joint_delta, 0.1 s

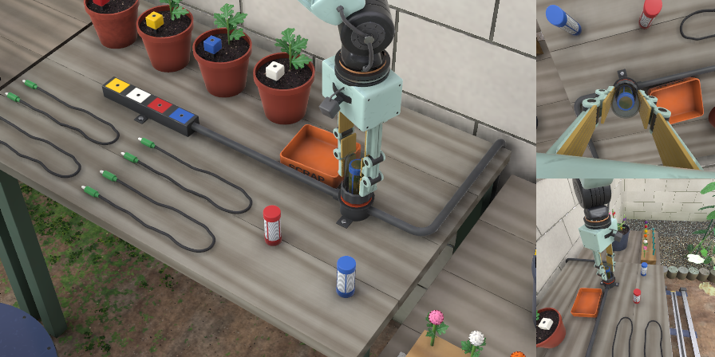R joints -39 53 85 0 41 -30, 726 563 99, 0 1 -100, -93 37 0, 50. Torso joints 162. Camera 1289 -447 1254, -43 56 -71, 82 57 -4

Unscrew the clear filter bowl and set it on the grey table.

R499498499493505293491
